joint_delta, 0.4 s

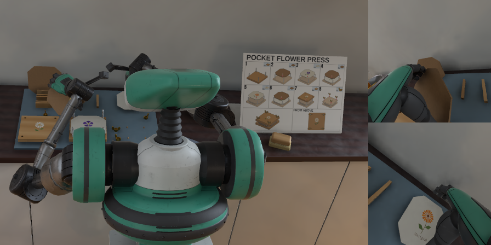R joints 100 -2 -79 43 51 -67 49, 740 40 51, -1 0 -100, 100 1 -1, 96, tips 15 -28 114, 21 121 115, 4 122 115, -13 123 112, -29 119 90. L joints 45 32 -18 117 2 -88 60, 638 265 113, 43 -3 -90, -75 -56 -34, 96, tips 15 21 118, 21 -116 119, 4 -114 121, -12 -112 119, -28 -107 101. Torso joints 127. Base. Camera -918 218 1184, 78 -19 -60, -15 -98 12

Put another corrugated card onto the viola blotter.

Rt500499500i500500500m500500500r500500499l500500500 L547516450522566414375500t499496501i499507503m500505502r499502501l500500500
